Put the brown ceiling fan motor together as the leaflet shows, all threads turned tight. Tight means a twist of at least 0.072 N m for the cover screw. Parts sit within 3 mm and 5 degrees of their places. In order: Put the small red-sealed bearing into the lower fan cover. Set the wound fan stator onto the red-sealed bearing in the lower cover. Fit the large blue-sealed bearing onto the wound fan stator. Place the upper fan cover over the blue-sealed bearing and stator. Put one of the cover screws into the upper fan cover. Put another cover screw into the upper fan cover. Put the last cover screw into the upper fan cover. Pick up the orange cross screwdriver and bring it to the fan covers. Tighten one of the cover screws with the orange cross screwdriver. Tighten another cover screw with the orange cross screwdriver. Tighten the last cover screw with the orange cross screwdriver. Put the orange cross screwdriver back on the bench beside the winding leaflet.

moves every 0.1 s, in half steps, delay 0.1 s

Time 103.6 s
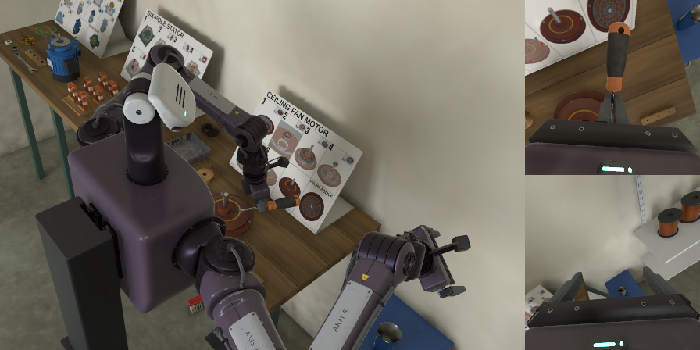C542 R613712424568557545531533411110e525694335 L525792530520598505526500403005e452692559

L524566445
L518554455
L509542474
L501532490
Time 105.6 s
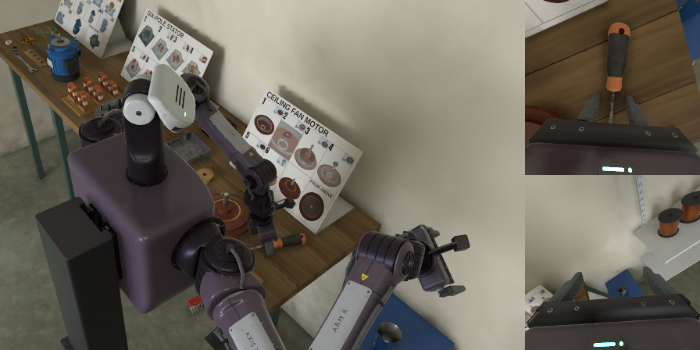C542 R613711424568557545531533411110e525695335 L531815517520598505526500403047e467706552

L535494510497500508500
L550494513496500511500
L558498516498502512500
L556500515498500512500
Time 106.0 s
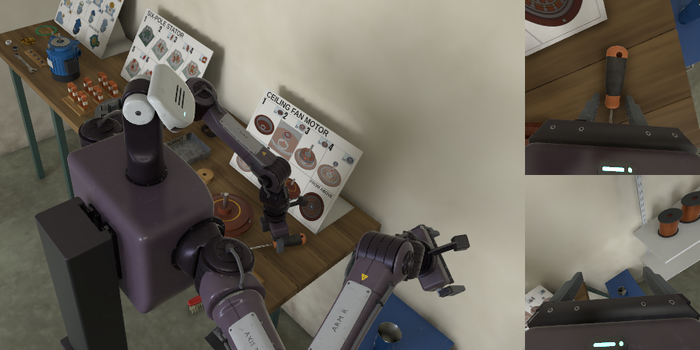C542 R613711424568557545531533411110e525695335 L540814519514599503526500403047e473706548

L550502513497500509500
L542504513497500508500
L530506511500500506500
L515502505
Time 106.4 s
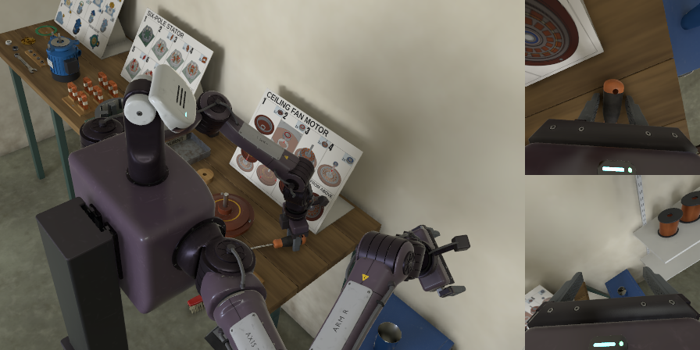C542 R613711424568557545531533411110e525695335 L551815522506600501525500403047e483709537

L503498503500500500500
hold
hold
hold
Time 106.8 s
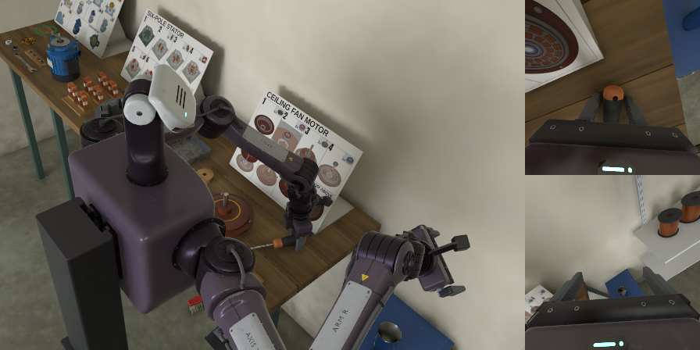C542 R613711424568557545531533411110e525695335 L553816523505600501525500403047e485710534

hold
L498500499500500500460
L496498499500500500460
L496498499500500500460
hold
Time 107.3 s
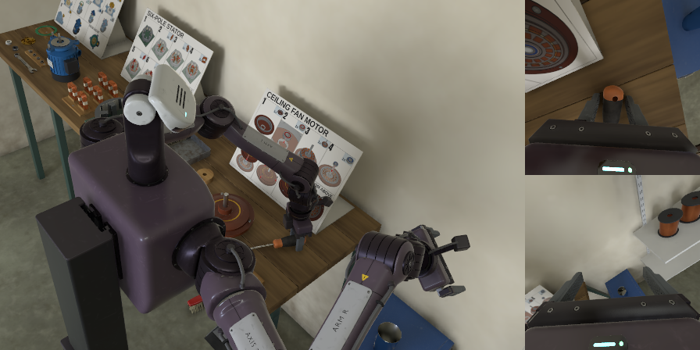C542 R613711424568557545531533411110e525695335 L553816522505600501525500403047e485710534

L496500501500500500460
L496498501500500500467
hold
hold
L497486501502500494500
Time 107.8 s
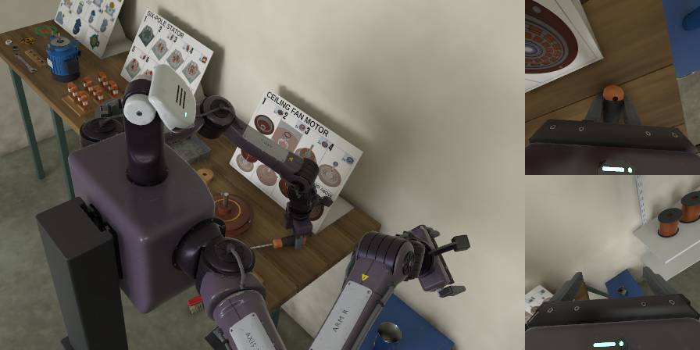C542 R613711424568557545531533411110e525695335 L553816522505600501525500403033e485710534

L497464503503500486500
L496440505505502479500
L495418507507502473500
L497410509507504468500e446446551
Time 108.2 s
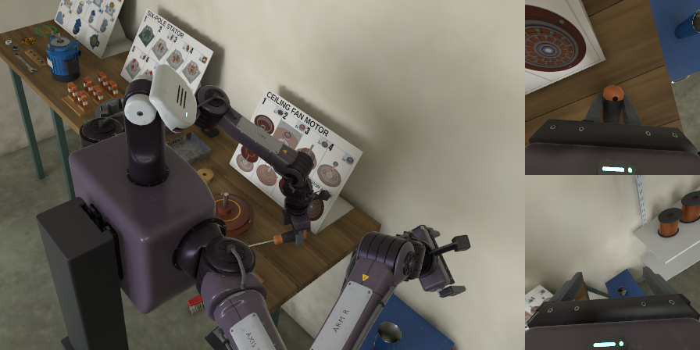C542 R613711424568557545531533411110e525695335 L553809523515599504525500403033e480705541

L497416514507506467500e441452547
L496424518508506465500e436462543
L495430520506508464500
L493436521506510466500
